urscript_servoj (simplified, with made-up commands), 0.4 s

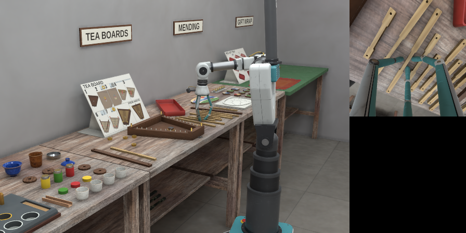R joints 73 84 -75 104 -94 83 -59, 441 -434 16, 0 0 -100, -19 -98 0, 26, tips 0 -20 200, 17 10 199, -17 10 199. Torso joints 285. Base. Camera -212 1920 687, 32 -91 -26, -94 -33 1
servoj([1.2771, 1.4593, -1.3153, 1.8087, -1.6465, 1.4568, -1.0311])
rq_move(217)
set_thumb([0.000, -0.020, 0.200])
set_index([0.017, 0.010, 0.199])
set_middle([-0.017, 0.010, 0.199])
set_torso([0.285])
set_base([0.000, 0.000, 0.0000])

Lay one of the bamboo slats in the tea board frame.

servoj([1.2735, 1.4587, -1.3174, 1.8078, -1.6491, 1.4498, -1.0311])
rq_move(220)
set_thumb([0.000, -0.015, 0.201])
set_middle([-0.016, 0.010, 0.199])
